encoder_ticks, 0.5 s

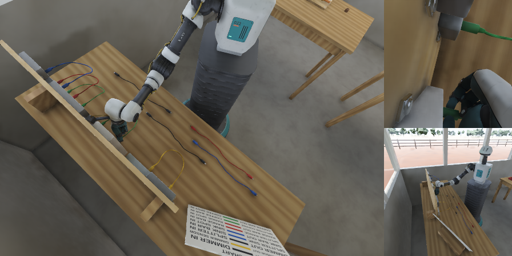R joints 37 23 60 18 -85 130, 581 -448 86, 64 33 -69, -48 -53 -70, 1, tips 15 35 106, 19 57 108, 7 45 63, -10 43 56, -22 42 51. Torso joints 427. Base. Camera 812 -128 1009, -39 2 -92, -20 97 11
2465,2314,2735,2252,1078,3530,1,15,35,106,19,57,108,7,45,63,-10,43,56,-22,42,51,427,0,0,2048

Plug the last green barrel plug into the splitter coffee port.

2400,2328,2825,2271,1105,3505,0,21,57,92,24,35,92,7,45,62,-11,42,56,-21,41,51,427,1,0,2048
